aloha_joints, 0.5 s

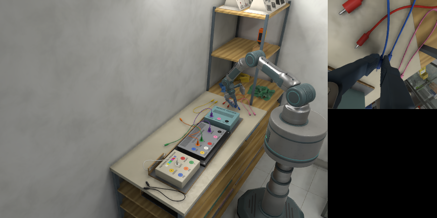R joints 44 72 73 -22 51 -139, 410 -464 37, -36 -5 -93, -87 -34 35, 8. Torso joints 337. Base. Camera 372 1615 1325, 26 -79 -55, -95 -30 -2
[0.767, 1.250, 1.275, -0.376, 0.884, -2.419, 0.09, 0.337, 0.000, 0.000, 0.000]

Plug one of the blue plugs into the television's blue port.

[0.771, 1.167, 1.316, -0.364, 0.925, -2.443, 0.07, 0.337, 0.000, 0.000, 0.000]
